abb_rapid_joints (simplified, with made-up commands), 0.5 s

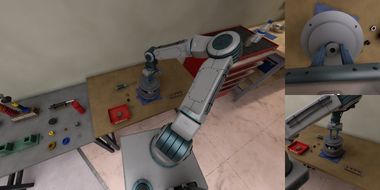R joints 52 54 67 111 -59 59 11, 530 -37 173, 0 1 -100, -53 85 1, 35. Torso joints 597. Base. Head -12 55. Camera -6 135 796, 55 -12 -82, -22 -98 0
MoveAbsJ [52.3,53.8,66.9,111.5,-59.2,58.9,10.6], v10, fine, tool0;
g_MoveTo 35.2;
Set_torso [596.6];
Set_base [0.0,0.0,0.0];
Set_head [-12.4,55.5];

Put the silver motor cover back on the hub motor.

MoveAbsJ [51.7,54.3,65.6,111.6,-59.7,57.7,11.8], v20, fine, tool0;
g_MoveTo 0.0;
